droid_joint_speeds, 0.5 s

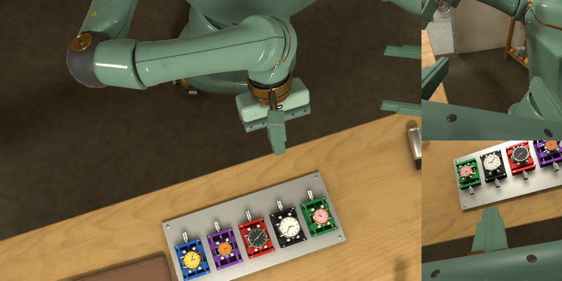R joints 129 10 -72 101 -144 114 33, 586 58 946, 54 25 -80, 35 -94 -6, 0. L joints 41 60 15 115 -65 106 -90, 438 264 946, -13 -98 -16, -98 15 -12, 110. Torso joints 66. Camera 754 -56 1640, -24 -1 -97, -7 100 0

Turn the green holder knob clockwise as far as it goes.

[-0.02, -0.34, -0.27, -0.57, 0.09, -0.29, -0.06, 1.00, 0.00, 0.00, 0.00, 0.00, 0.00, 0.00, 0.00, 0.00, 0.000]
